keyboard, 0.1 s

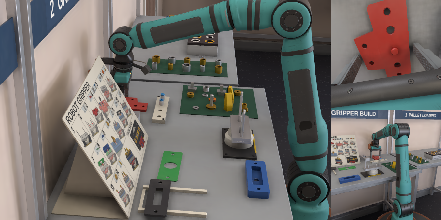R -124 786 1693, 0 100 0, -7 0 -100, 108. Camera 798, 1 43 90, 100 -3 0

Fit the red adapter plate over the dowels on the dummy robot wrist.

> r1 x40
